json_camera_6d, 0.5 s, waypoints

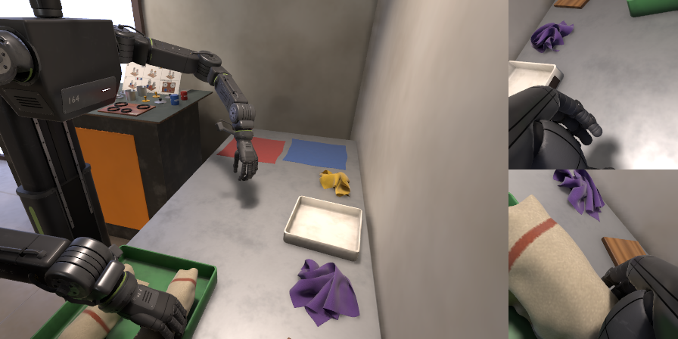R -168 297 532, 1 88 48, 100 -1 1, 43, tips 15 11 104, 17 70 106, 2 62 109, -11 61 102, -23 58 92. L -53 15 959, -28 81 52, -48 -58 66, 32, tips 13 -17 104, 18 -61 105, 3 -62 105, -10 -62 102, -23 -64 92. Base. Camera 1383, 3 -88 -48
{"right": {"position": [-0.168, 0.297, 0.532], "rotation": [-0.015, -0.481, 0.876, 1.000, -0.014, 0.009], "gripper": 0.043, "thumb": [0.015, 0.011, 0.104], "index": [0.017, 0.070, 0.106], "middle": [0.002, 0.062, 0.109], "ring": [-0.011, 0.061, 0.102], "little": [-0.023, 0.058, 0.092]}, "left": {"position": [-0.053, 0.015, 0.959], "rotation": [-0.833, 0.063, -0.549, -0.477, -0.584, 0.657], "gripper": 0.032, "thumb": [0.013, -0.017, 0.104], "index": [0.018, -0.061, 0.105], "middle": [0.003, -0.062, 0.105], "ring": [-0.010, -0.062, 0.102], "little": [-0.023, -0.064, 0.092]}, "base": [0.000, 0.000, 0.000]}

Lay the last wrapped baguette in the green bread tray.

{"right": {"position": [-0.199, 0.304, 0.546], "rotation": [0.010, -0.481, 0.877, 1.000, -0.001, -0.013], "gripper": 0.028, "thumb": [0.014, 0.036, 0.099], "index": [0.017, 0.062, 0.105], "middle": [0.004, 0.043, 0.103], "ring": [-0.010, 0.060, 0.101], "little": [-0.023, 0.057, 0.092]}, "left": {"position": [-0.053, 0.015, 0.959], "rotation": [-0.833, 0.062, -0.549, -0.477, -0.583, 0.658], "gripper": 0.032, "thumb": [0.012, -0.016, 0.105], "index": [0.018, -0.062, 0.105], "middle": [0.003, -0.062, 0.105], "ring": [-0.010, -0.062, 0.102], "little": [-0.024, -0.064, 0.092]}, "base": [0.000, 0.000, 0.000]}
